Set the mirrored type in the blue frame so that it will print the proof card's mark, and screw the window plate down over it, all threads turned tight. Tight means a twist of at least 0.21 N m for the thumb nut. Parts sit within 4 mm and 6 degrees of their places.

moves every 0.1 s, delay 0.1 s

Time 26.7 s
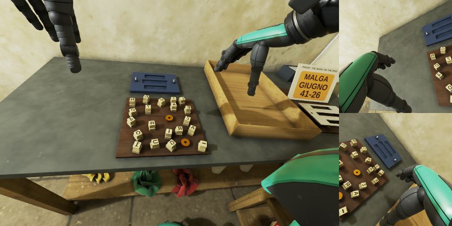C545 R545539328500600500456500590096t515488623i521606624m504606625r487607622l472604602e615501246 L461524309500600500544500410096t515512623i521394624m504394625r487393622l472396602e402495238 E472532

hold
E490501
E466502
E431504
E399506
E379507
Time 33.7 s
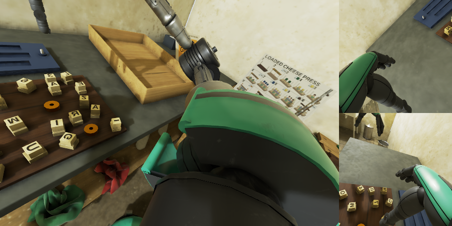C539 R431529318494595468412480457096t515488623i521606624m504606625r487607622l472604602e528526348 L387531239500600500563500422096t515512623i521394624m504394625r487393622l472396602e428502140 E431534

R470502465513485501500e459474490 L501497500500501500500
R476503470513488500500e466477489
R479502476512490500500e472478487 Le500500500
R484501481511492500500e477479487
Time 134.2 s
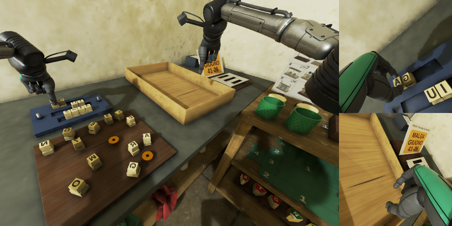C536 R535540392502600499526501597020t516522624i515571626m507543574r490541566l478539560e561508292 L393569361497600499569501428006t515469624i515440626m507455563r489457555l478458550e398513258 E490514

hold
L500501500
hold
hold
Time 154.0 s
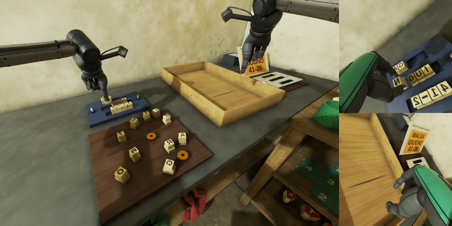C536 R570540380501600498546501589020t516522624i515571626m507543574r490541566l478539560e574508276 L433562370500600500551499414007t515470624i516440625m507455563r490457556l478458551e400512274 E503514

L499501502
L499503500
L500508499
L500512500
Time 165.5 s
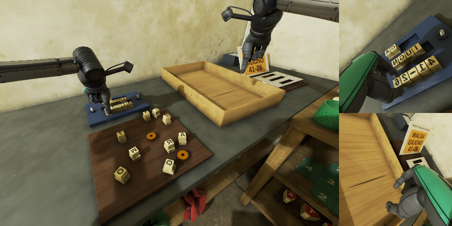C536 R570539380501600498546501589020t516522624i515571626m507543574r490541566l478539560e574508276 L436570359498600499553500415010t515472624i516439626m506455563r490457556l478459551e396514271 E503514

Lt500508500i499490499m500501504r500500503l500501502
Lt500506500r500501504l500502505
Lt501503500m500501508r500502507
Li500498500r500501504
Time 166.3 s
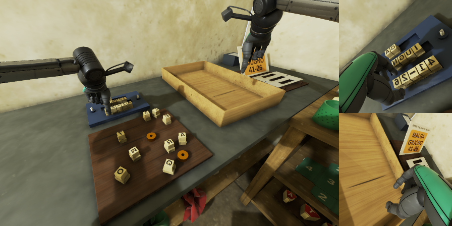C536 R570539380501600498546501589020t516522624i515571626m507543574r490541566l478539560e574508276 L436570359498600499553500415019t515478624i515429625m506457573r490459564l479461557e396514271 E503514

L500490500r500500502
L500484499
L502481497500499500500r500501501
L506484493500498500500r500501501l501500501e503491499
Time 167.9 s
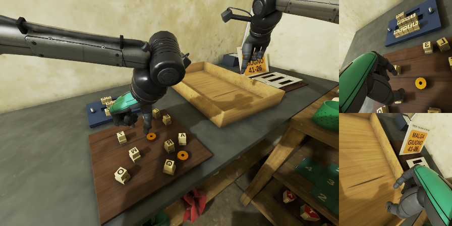C536 R570540380501600498546501589020t516522624i515571626m507543574r490541566l478539560e574508276 L478560317499600500586501449020t515478624i515429625m506456574r490460566l479461560e419497277 E503514

L541502460499487500500e545482497
L535503466499488499500
L527505473499491499500
L519508481500494499500
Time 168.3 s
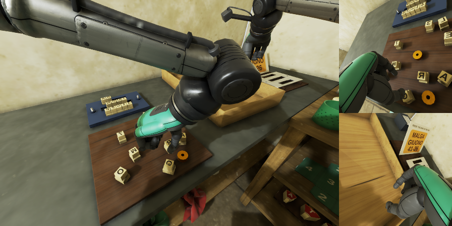C536 R570540380501600498546501589020t516522624i515571626m507543574r490541566l478539560e574508276 L493561301499600500594501465020t515478624i515429625m506456574r490460566l479461560e436490276 E503514

L512507489500496500500
L506504494
hold
hold
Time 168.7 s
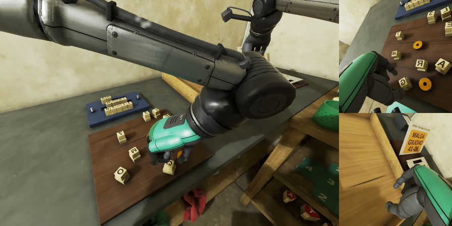C536 R570540380501600498546501589020t516522624i515571626m507543574r490541566l478539560e574508276 L497564297499600500595501470020t515478624i515429625m506456574r490460566l479461560e442491277 E503514

hold
L499505502500501499500
L499510503
L499513502
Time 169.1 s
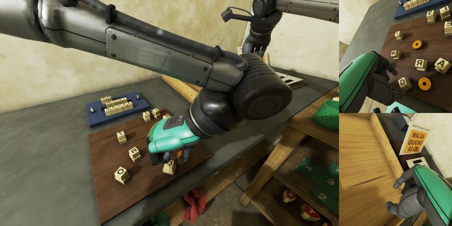C536 R570540380501600498546501589020t516522624i515571626m507543574r490541566l478539560e574508276 L497565298500600500595500469020t515478624i515429625m506456574r490460566l479461560e442491277 E503514

L499513500
L500511499
L500508499
hold
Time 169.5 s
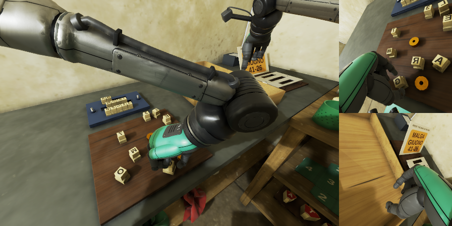C536 R570540380501600498546501589020t516522624i515571626m507543574r490541566l478539560e574508276 L497570298500600500595500469020t515478624i515429625m506456574r490460566l479461560e442494278 E503514

L500501500
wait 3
Lt500495500i500504500
hold
Li500504500
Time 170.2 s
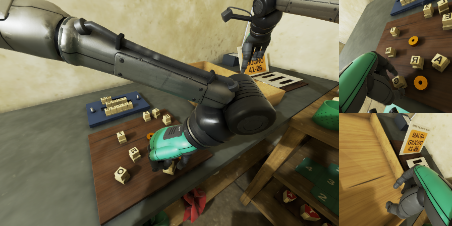C536 R570540380501600498546501589020t516522624i515571626m507543574r490541566l478539560e574508276 L497570298500600500595500469017t515475624i515430625m506456574r490460566l479461560e443494279 E503514

Lt500496500i500504500
Lt500496500i500504500
Li500504500
Lt499496500i500504500
Lt499496500i500504500
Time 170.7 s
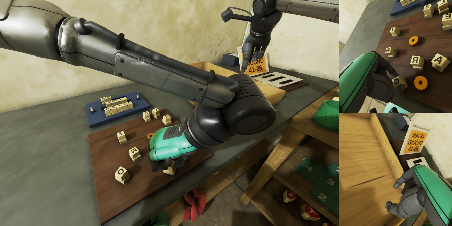C536 R570540380501600498546501589020t516522624i515571626m507543574r490541566l478539560e574508276 L497570298500600500595500469009t516470624i515435625m506456574r490460566l479461560e443494279 E503514

Lt500499500i500501500
Lt501493498i501508498m500500499r500500498l500500499
Lt502486495i503515495m500500497r500500497l500500497
Lt502481493i503519493
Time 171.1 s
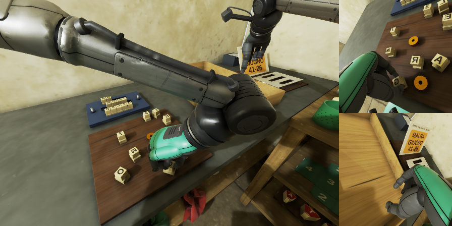C536 R570540380501600498546501589020t516522624i515571626m507543574r490541566l478539560e574508276 L497570298500600500595500469007t515469625i515437626m506456574r490460566l479461560e443494279 E503514

L500494500m500500497r500500497l501500497
L500485500t502481494i503520493m500500497r500500497l501499497
L499478500m500500497e496490493
L499476500m500500497r500500497l500500498e495489492
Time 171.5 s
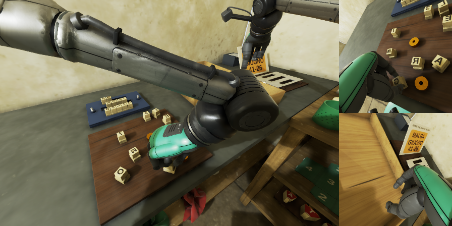C536 R570540380501600498546501589020t516522624i515571626m507543574r490541566l478539560e574508276 L497568298500600500595500469005t515467624i515438625m507456570r490460562l479461556e442493278 E503514

L496480505500502500500t502481493i503519493m500500497r500500497l500500498e493492494
L492485514500504500500e490496497
L487491525500506500500m500500497r500499497l500499498e485500500
L482495534500508500500e482503501
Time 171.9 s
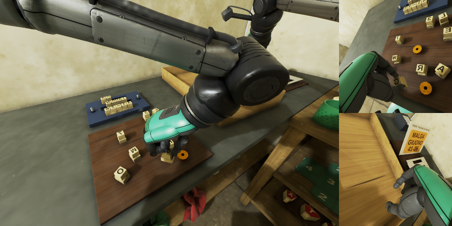C536 R570539380501600498546501589020t516522624i515571626m507543574r490541566l478539560e574508276 L495560300500600500594500466005t515467624i515438625m507456567r490460559l479460553e439490276 E503514

L476497543500510500500m500500497l500499498e478505501
L472498550500512500500e476507501
L469498556500514500500m500499498r500499499l500499499e477507501
L467499559501515500500
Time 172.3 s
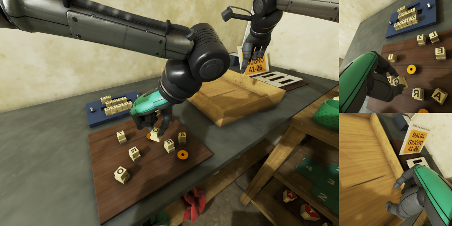C536 R570539380501600498546501589020t516522624i515571626m507543574r490541566l478539560e574508276 L487558317500600499589499454005t515467624i515438625m507456564r490459557l478459551e431491276 E503514

L467500561501515500500
L467501561501515500500r499498499
L467501561501515500500e487513504
L466501561501515500500e490513504
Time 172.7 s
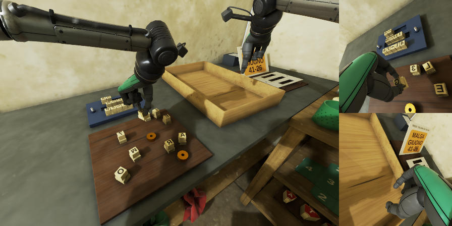C536 R570540380501600498546501589020t516522624i515571626m507543574r490541566l478539560e574508276 L474558341500600499577499437006t515467624i515438625m507455563r490458556l478458551e423497278 E503514

L467501560501515500500e496515507
L469502557501514499500e499518509
L473504551501513499500e502518509
L477505544502511500500
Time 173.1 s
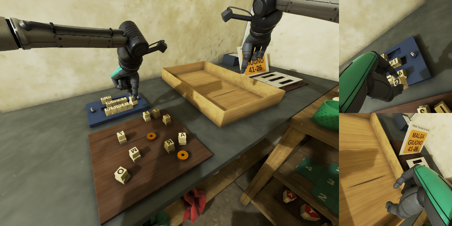C536 R570540380501600498546501589020t516522624i515571626m507543574r490541566l478539560e574508276 L461559365500600498563498422006t515467624i515438625m507455563r490457556l478458551e421503281 E503514

L482506534502509500500
L487507524502506500500
L493507515501504500500
L498504507
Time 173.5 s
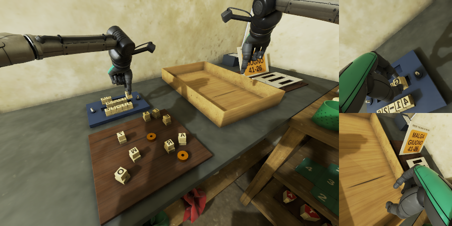C536 R570540380501600498546501589020t516522624i515571626m507543574r490541566l478539560e574508276 L453561380500600499552499415006t515467624i515438625m507455563r490457556l478458551e423510284 E503514

hold
hold
hold
L502497499502500505500
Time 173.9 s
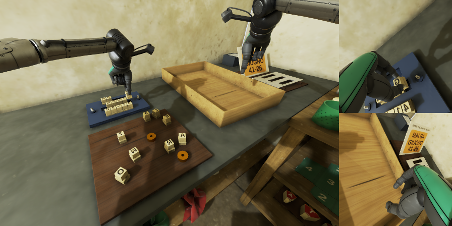C536 R570540380501600498546501589020t516522624i515571626m507543574r490541566l478539560e574508276 L452562382500600499551499414006t515467624i515438625m507455563r490457556l478458551e424511285 E503514

L504496500502500509500
L505503499502500507500
L502512500
L500515500500500501500
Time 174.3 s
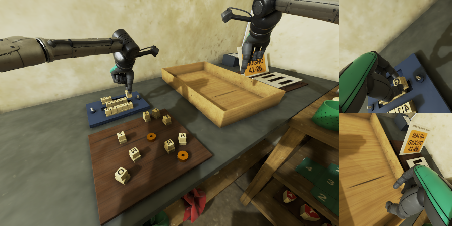C536 R570540380501600498546501589020t516522624i515571626m507543574r490541566l478539560e574508276 L453562382492600502551506414006t515467624i515438625m507455563r490457556l478458551e426511285 E503514

L499511500
L499505498
L497502497
L497500498
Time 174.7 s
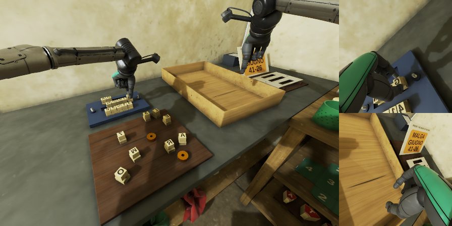C536 R570540380501600498546501589020t516522624i515571626m507543574r490541566l478539560e574508276 L453567382491600502551506414006t515467624i515438625m507455563r490457556l478458551e426512286 E503514

L499501499
L500502500
L500504500
L500504500
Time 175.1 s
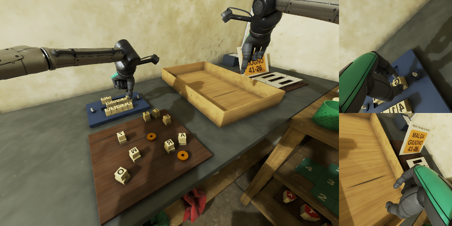C536 R570540380501600498546501589020t516522624i515571626m507543574r490541566l478539560e574508276 L452568382491600502551506414006t515467624i515438625m507455563r490457556l478458551e425512286 E503514

L500504499
L500503499
hold
hold
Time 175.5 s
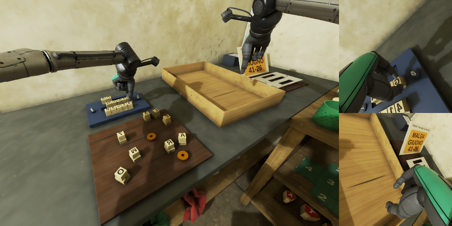C536 R570540380501600498546501589020t516522624i515571626m507543574r490541566l478539560e574508276 L452570382491600502551506414006t515467624i515438625m507455563r490457556l478458551e425513286 E503514

hold
Lt502490497i502510497
L500499500t500501500i500501500
Li500499500
Lt500501500i500498500
Lt500501500i500498500
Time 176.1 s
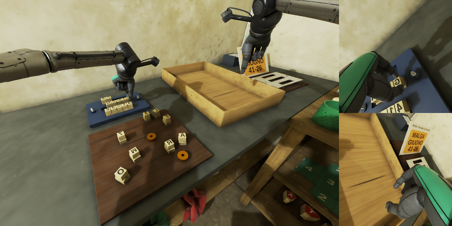C536 R570540380501600498546501589020t516522624i515571626m507543574r490541566l478539560e574508276 L452569382491600502551506414008t515469624i515437626m507455563r490457556l478458551e425513286 E503514

Lt500502500i500498500
Lt500508500i500493500m500502503r500502504l500501503
Lt500507500i500494500m500501504
Lm500502508r500502507l501502506
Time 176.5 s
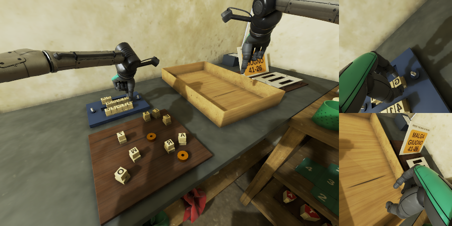C536 R570540380501600498546501589020t516522624i515571626m507543574r490541566l478539560e574508276 L452570382491600502551506414012t515472624i515434626m507455563r490457556l478458551e425513286 E503514

Lm499501507r500500504l500501503
Lm499500506r500500504l500500503
Lm500500502l500500502
Lm500500502r500500502
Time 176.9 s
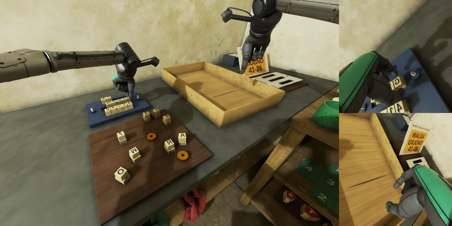C536 R570540380501600498546501589020t516522624i515571626m507543574r490541566l478539560e574508276 L452569382491600502551506414019t515477624i515429626m506457572r490459563l478460556e425513286 E503514

Lm500500502r500500502
L500498499l501500501e501496499
L500495499
L500490500r500501501
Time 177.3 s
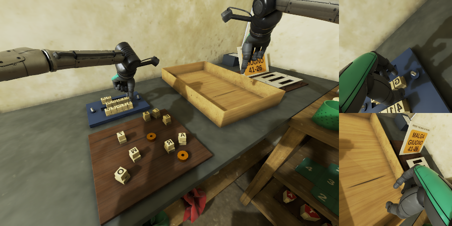C536 R570540380501600498546501589020t516522624i515571626m507543574r490541566l478539560e574508276 L452569381491600502551506414019t515477624i515429626m506457574r490459565l478460558e425513286 E503514

L500484500l500501501
L502481498
L506483495500498499500
L512487490500497499500
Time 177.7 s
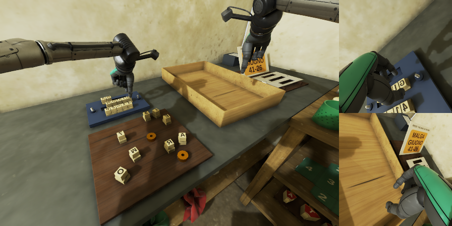C536 R570540380501600498546501589020t516522624i515571626m507543574r490541566l478539560e574508276 L453563381491600502551506414019t515477624i515429626m506457574r490460566l478461559e425510285 E503514

L520490484500495498500
L528493477500492498500e508487496
L535496470499490497500
L540497466499489497500
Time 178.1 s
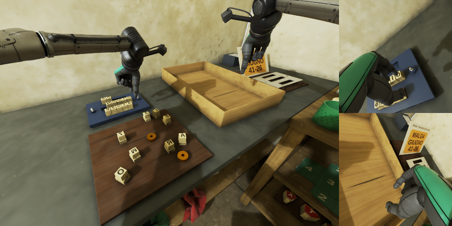C536 R570540380501600498546501589020t516522624i515571626m507543574r490541566l478539560e574508276 L462560374494600501559505419019t515477624i515429626m506457574r490460566l478461559e427507284 E503514

L542501464499488497500
L539502468500489497500
L534504472500491497500e516494499
L525506478500493498500
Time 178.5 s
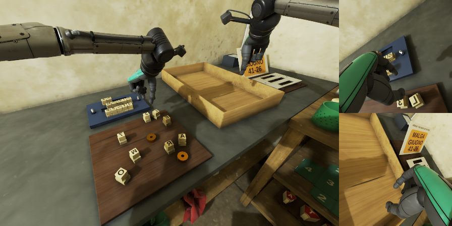C536 R570541380501600498546501589020t516522624i515571626m507543574r490541566l478539560e574508277 L478561361499600501570501429019t515477624i515429626m506457574r490460566l478461559e432504284 E503514

L517510485500495499500
L510508492500497499500
L504505496499499499500
hold
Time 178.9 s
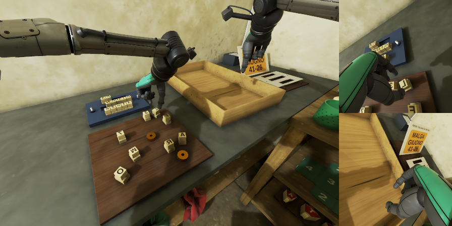C536 R570539380501600498546501589020t516522624i515571626m507543574r490541566l478539560e574508276 L484563355500600501575501434019t515477624i515429626m506457574r490460566l478461559e437503283 E503514

hold
hold
L500504501500501500500
L501509501500502500500
L501513500
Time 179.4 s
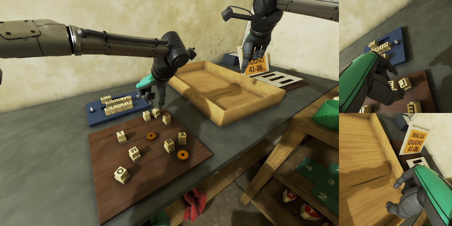C536 R570539380501600498546501589020t516522624i515571626m507543574r490541566l478539560e574508276 L484564355501600500574500433019t515477624i515429626m506457574r490460566l478461559e437503284 E503514

L501513500
L500511500
L500507500
hold
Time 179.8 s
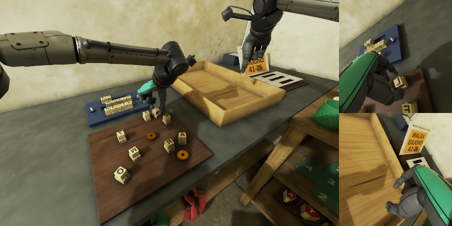C536 R570539380501600498546501589020t516522624i515571626m507543574r490541566l478539560e574508276 L484569355501600500573500432019t515477624i515429626m506457574r490460566l478461559e437505285 E503514

L500501499
hold
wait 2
Lt500496500i500506499
hold
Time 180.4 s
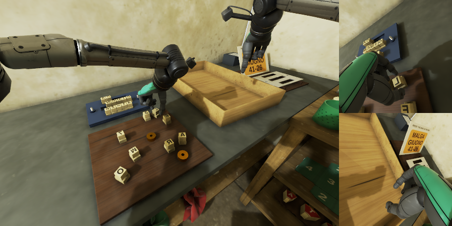C536 R570539380501600498546501589020t516522624i515571626m507543574r490541566l478539560e574508276 L484570355500600500573500432019t515477624i515429626m506457574r490460566l478461559e436506285 E503514

Lt500496500i500506500
Lt500496500i500504500
Li500503500
Lt500497500i500505500
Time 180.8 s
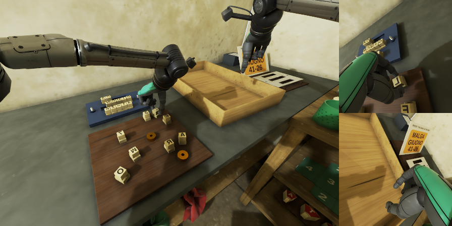C536 R570539380501600498546501589020t516522624i515571626m507543574r490541566l478539560e574508276 L484570355501600500573500432011t515473624i516435625m506457574r490460566l478461559e436506285 E503514

Lt500496500
Li500504500
Lt500497499i500504499
Lt501490497i502511496m500500498r500500498l501499498
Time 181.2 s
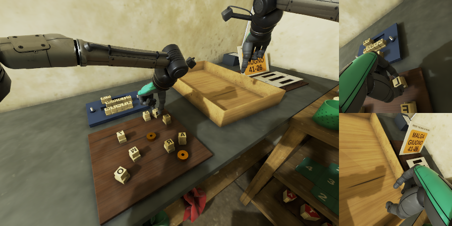C536 R570539380501600498546501589020t516522624i515571626m507543574r490541566l478539560e574508276 L484570355501600500573500432007t515470625i515438626m506457574r490460566l478461559e436506285 E503514

Lt501482494i503518493m500500497r500500497
Lt501481494i503518493m500500497l501499497
L500494500t502480493i503518493m500500497r500500497
L500486500m500500497r500500497l500500498
